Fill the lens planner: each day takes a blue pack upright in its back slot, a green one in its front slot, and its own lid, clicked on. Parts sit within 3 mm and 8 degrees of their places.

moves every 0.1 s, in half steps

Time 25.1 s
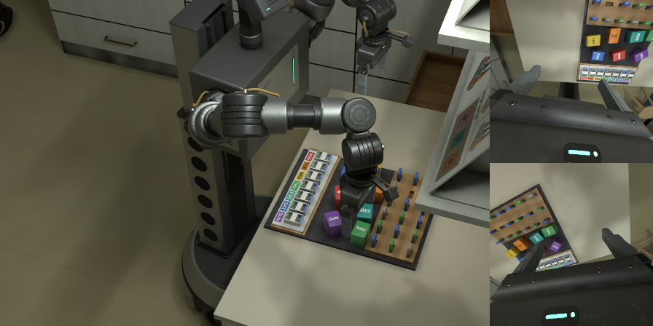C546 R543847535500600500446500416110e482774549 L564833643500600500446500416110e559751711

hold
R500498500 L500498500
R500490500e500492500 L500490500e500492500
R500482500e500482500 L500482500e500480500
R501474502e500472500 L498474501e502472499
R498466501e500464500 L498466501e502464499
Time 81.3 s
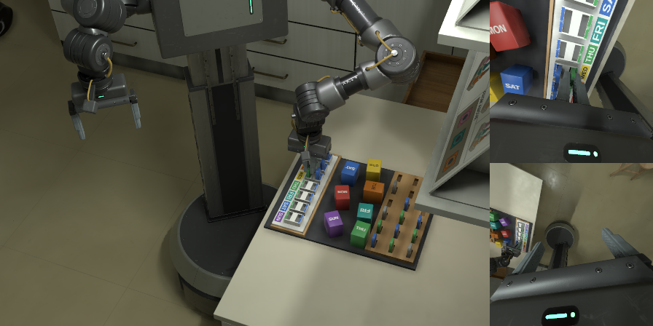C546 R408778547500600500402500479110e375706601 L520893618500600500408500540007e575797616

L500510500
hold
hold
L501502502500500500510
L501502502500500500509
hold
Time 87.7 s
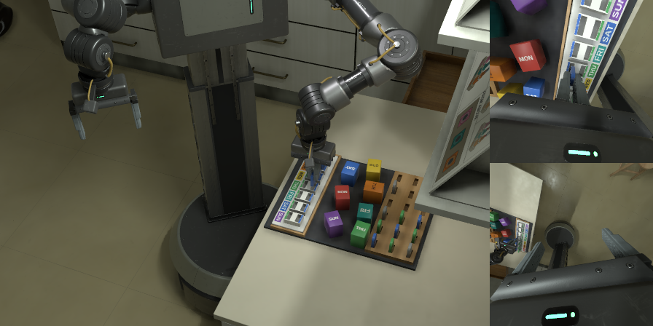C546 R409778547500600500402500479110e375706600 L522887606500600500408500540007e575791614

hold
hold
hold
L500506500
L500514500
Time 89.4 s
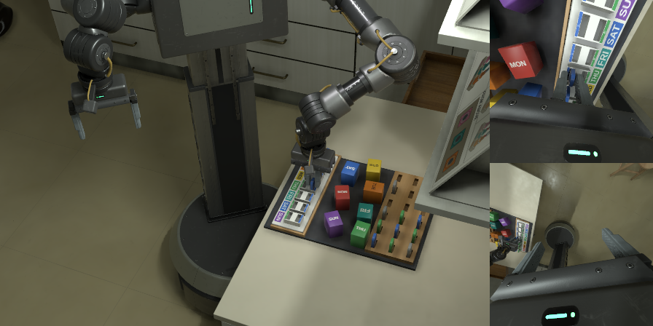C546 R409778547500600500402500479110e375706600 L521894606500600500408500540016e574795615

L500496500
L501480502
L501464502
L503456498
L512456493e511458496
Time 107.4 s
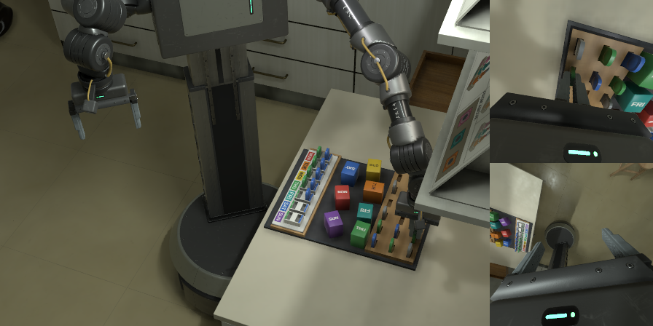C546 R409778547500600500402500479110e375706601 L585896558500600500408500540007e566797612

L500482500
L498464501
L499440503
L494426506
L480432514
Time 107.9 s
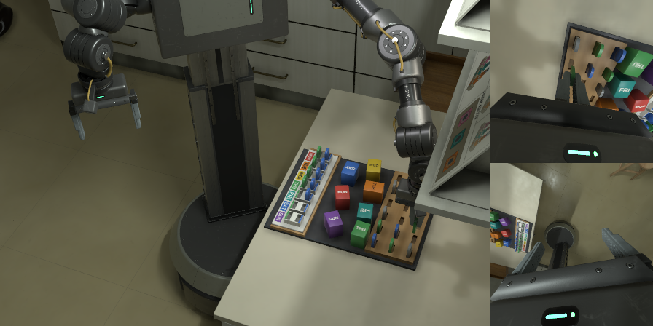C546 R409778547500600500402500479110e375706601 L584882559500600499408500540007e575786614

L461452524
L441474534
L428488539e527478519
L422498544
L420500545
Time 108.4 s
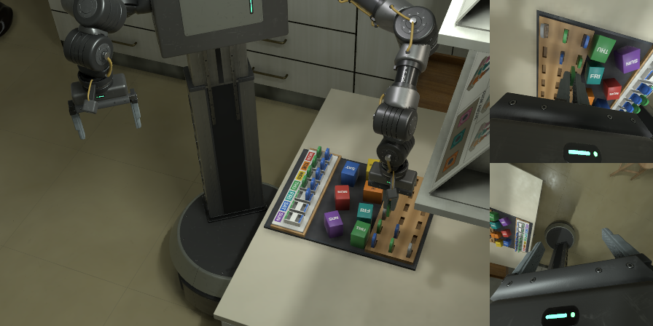C546 R409778547500600500402500479110e375706600 L566877569500600500408500540007e585778619

L421500547
L420500545
L420500545
L418500546
L418500546e480504486
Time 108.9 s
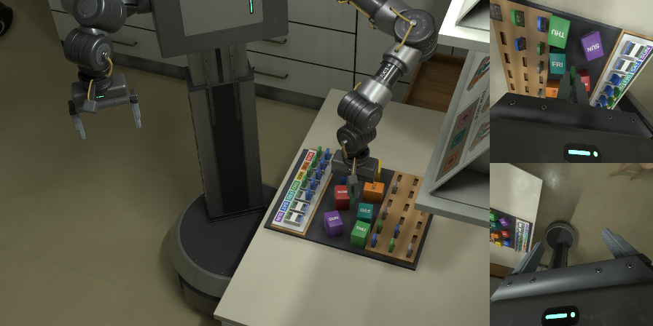C546 R409778547500600500402500479110e375706600 L546877580500600499408500540007e584780618

L420502545e473504481
L420500545
L418500546
L420500545
L423500543
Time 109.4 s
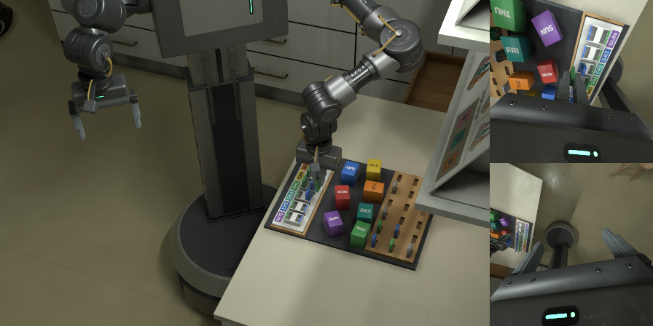C546 R409778547500600500402500479110e375706601 L522877593500600500408500540007e575783613

L434506538
L448514530
L467528519
L484542512
L494540506e488522500
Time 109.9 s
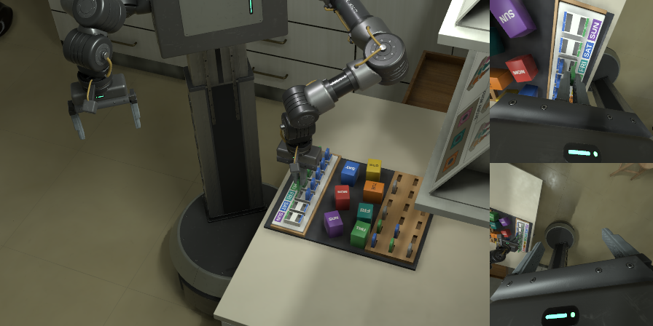C546 R408778547500600500402500479110e375706601 L512885599500600500408500540007e566790609

L498528501e491516500
L500512500e498506501
L500504500e500500500
hold
hold
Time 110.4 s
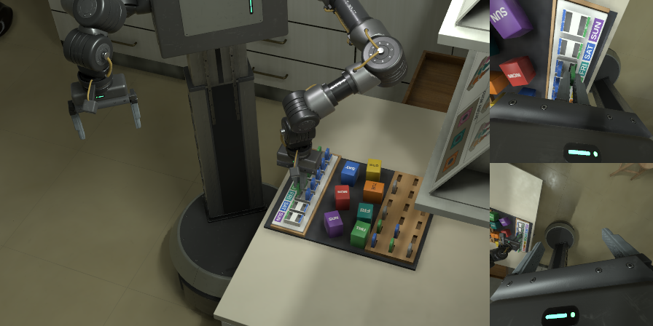C546 R408778547500600500402500479110e375706601 L512887599500600500408500540007e565791609

L501506502
L501514502
L500520500
L500520500
L500518500
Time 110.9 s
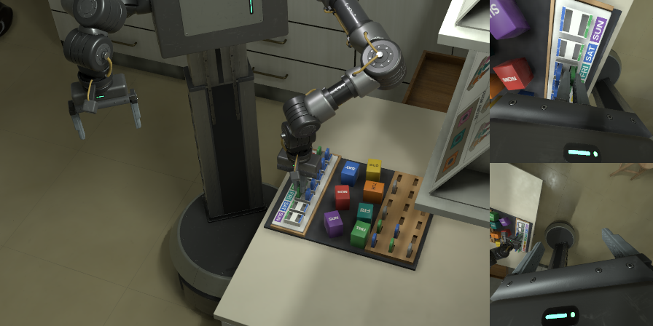C546 R409778547500600500402500479110e375706601 L512891599500600500408500540007e565794610

L500516500
L501510502
hold
hold
L500500500500500500510
L500500500500500500509
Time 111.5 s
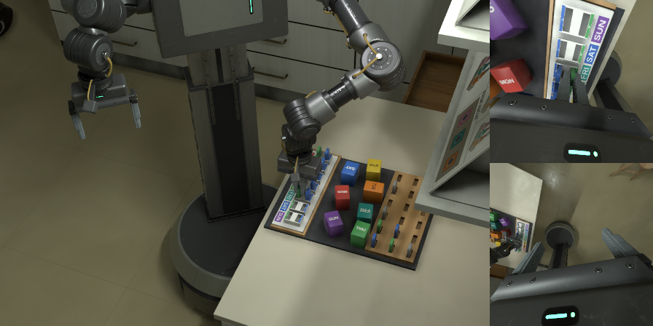C546 R409778547500600500402500479110e375706601 L512893599500600500408500540007e565796610

hold
hold
L498498501
L498484501
L500466500
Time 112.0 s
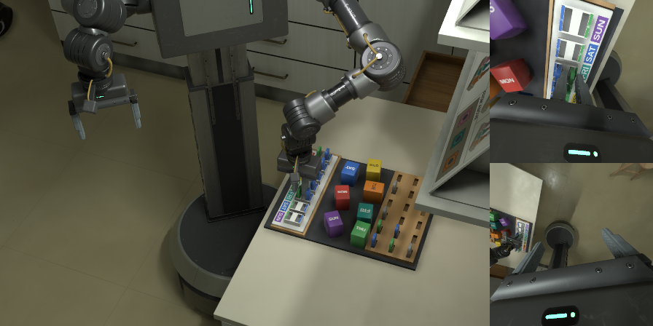C546 R409778547500600500402500479110e375706601 L512892599500600500408500540016e565795610

L507456496
L516456491
L537470479
L557488467
L574496456
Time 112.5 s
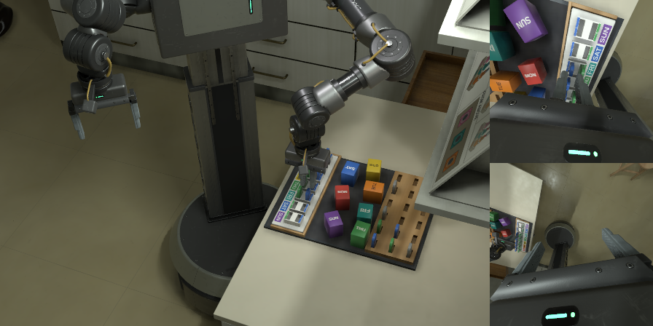C546 R408778547500600500402500479110e375706601 L519883595500600500408500540016e571788612

L586498449
L591500446e539480519
L589500447
L590500449
L589500450
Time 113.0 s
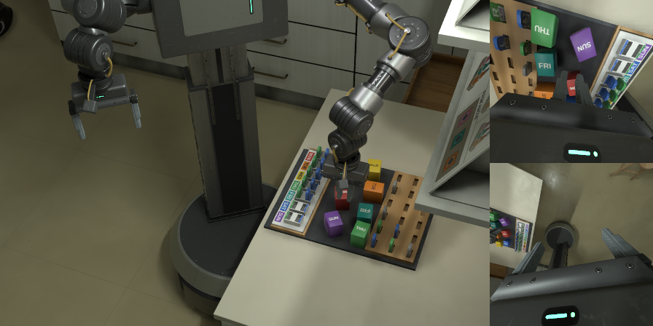C546 R409778547500600500402500479110e375706601 L543883581499600500408499540016e582784617

L589500447
L589500447
L588500448
L581502452
L565512461
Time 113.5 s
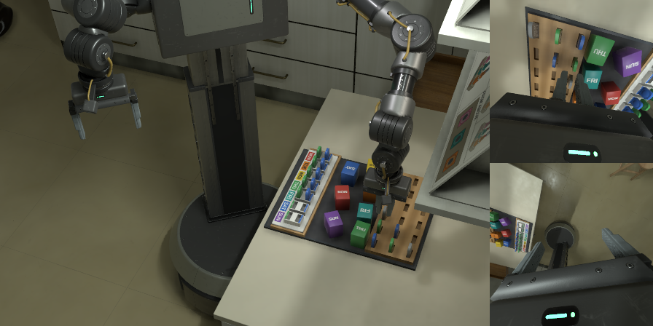C546 R409778547500600500402500479110e375706601 L567883567499600500408499540016e582783618

L549528472
L523544484
L510554494
L502546499
L500530500
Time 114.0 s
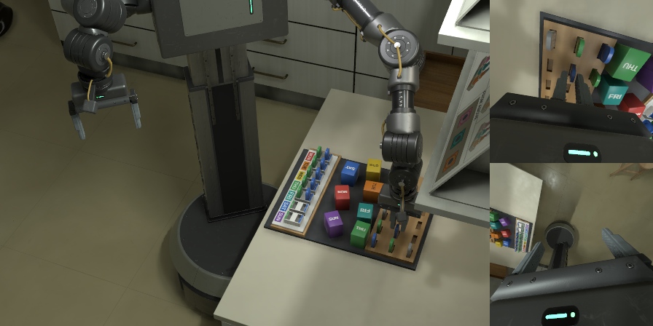C546 R409778547500600500402500479110e375706601 L574894563500600500408500540016e576792615

hold
L499504503
hold
L500500500
hold
L500500500500500500484
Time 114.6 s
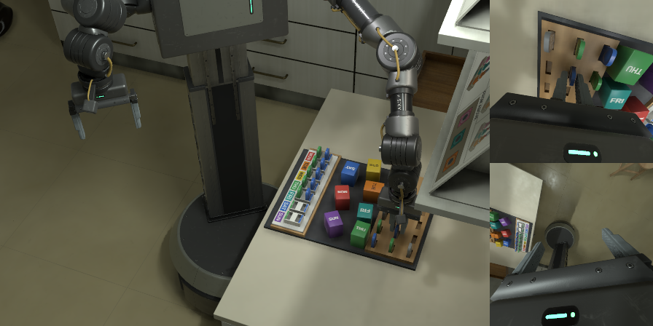C546 R409778547500600500402500479110e375706601 L574896563500600500408500540016e575793615

hold
hold
hold
hold
hold
L500496500
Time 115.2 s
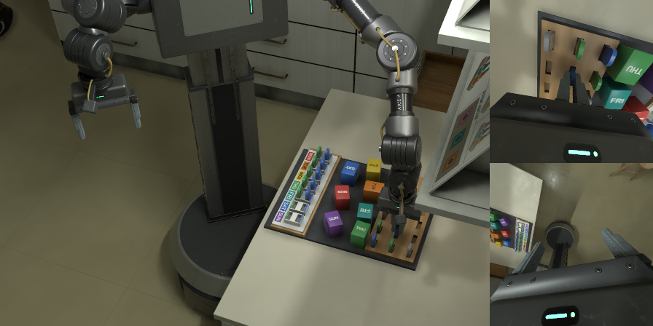C546 R409778547500600500402500479110e375706601 L574896563500600500408500540007e575793615

L500482500e507480496
L500464500
L497440502
L491426505
L476434511
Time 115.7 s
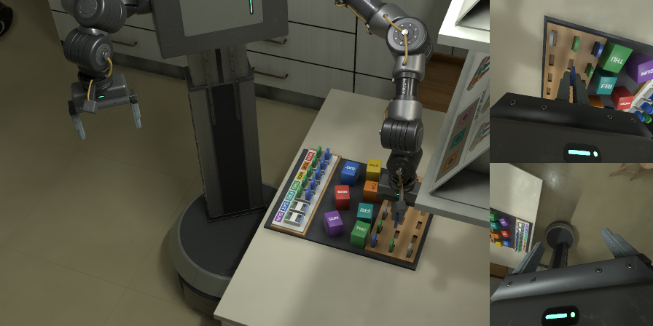C546 R409778547500600500402500479110e375706601 L573882564500600499408500540007e580784616

L458454519
L436476525
L421490531
L414498535e492498493
L412500536e484500488
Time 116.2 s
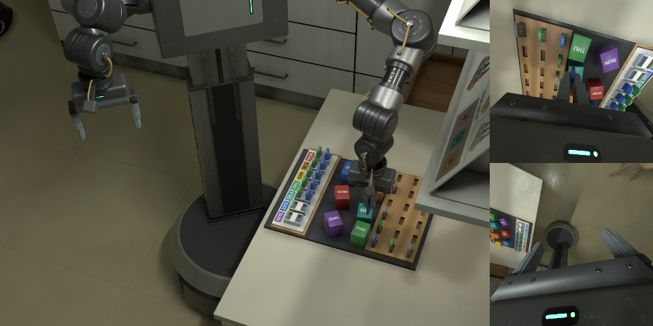C546 R409778547500600500402500479110e375706601 L553878571500600500408500540007e582779617

L412500539e481504488
L412500539
L411500537
L412500536
L414502535
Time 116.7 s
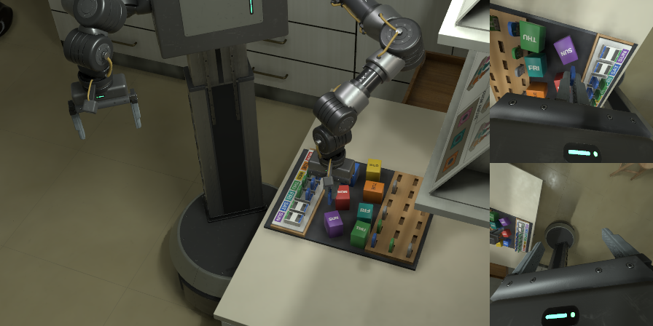C546 R409778547500600500402500479110e375706601 L529878581500600500408500540007e575782613

L416502534
L429506529
L445512524e461510483
L467528514
L485542506
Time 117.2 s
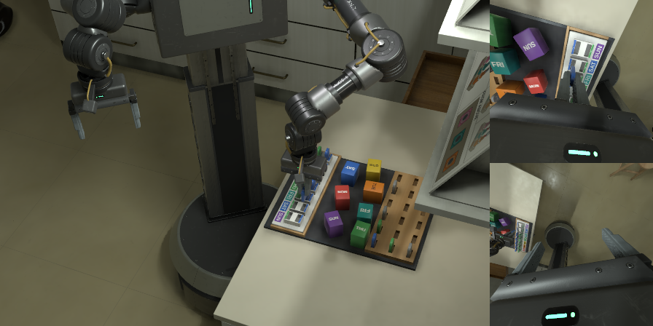C546 R408778547500600500402500479110e375706600 L514882587500600500408500540007e565786608

L495540503
L500528500
L500514500
hold
hold
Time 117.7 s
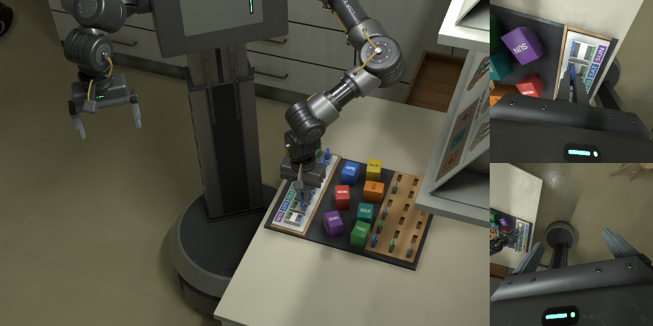C546 R409778547500600500402500479110e375706600 L513887587500600500408500540007e563791608

L500500500
hold
L500508500
L500514500
L501518502
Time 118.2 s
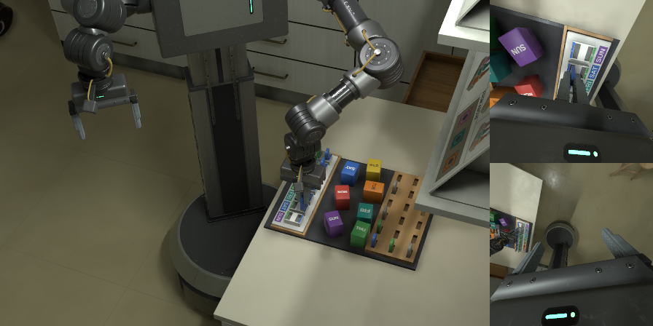C546 R409778547500600500402500479110e375706600 L514889587500600500408500540007e563792609

L501520502
L498520501
L500516500
L500510500
hold
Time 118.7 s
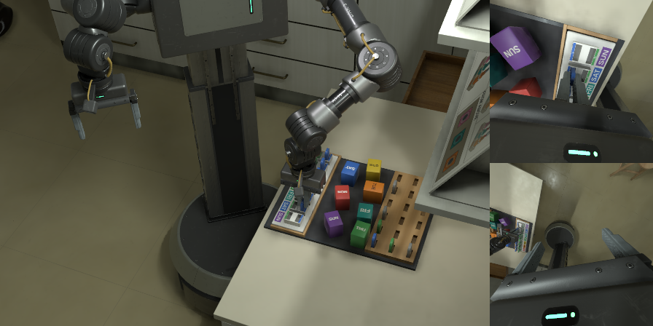C546 R409778547500600500402500479110e375706600 L514893587500600500408500540007e562795609

hold
L500502500500500500510
L500502500500500500509
hold
hold
L500490500
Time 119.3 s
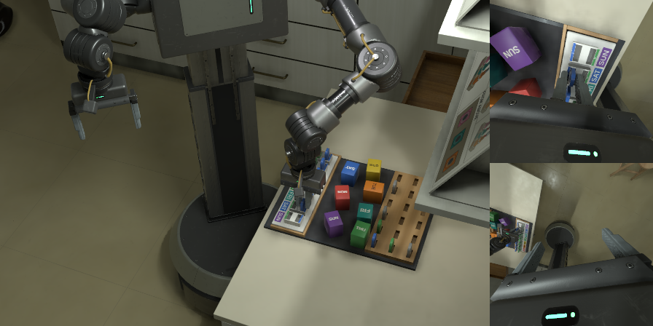C546 R409778547500600500402500479110e375706600 L514894587500600500408500540016e562795609

L500472500
L502458499
L508454498
L521462493e518466499
L541478483
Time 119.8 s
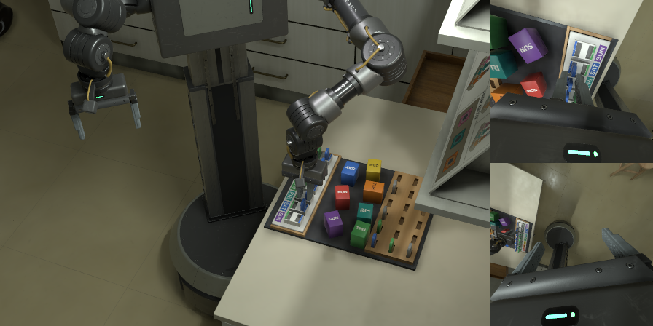C546 R408778547500600500402500479110e375706600 L516884587500600500408500540016e565788609

L562490476
L579498469
L586500465
L589500466
L589500466
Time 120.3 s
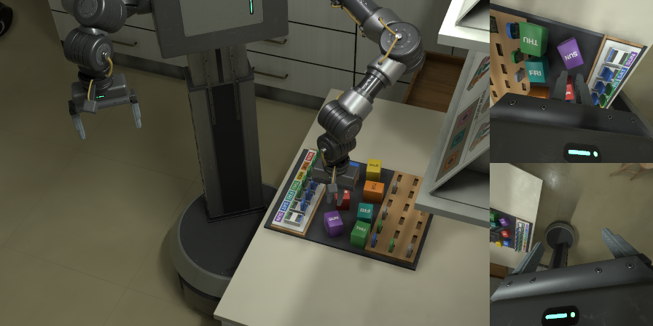C546 R409778547500600500402500479110e375706601 L536883578500600500408500540016e576785614

L586500465e527486515
L584500466e520486511
L581498465e513488506
L571508471e507502505
L553520479e500516500
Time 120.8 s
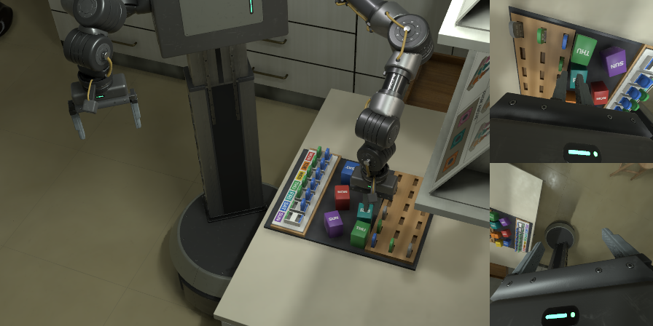C546 R409778547500600500402500479110e375706601 L559884569500600500408500540016e581783617

L533536488e492524498
L515550494
L503550498
L500538500
L499520498
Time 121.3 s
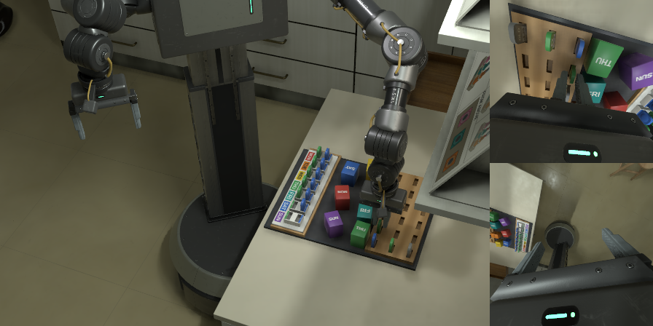C546 R409778547500600500402500479110e375706600 L563895568500600500408500540016e578790616

L500508500
hold
hold
L501500502500498500484
hold
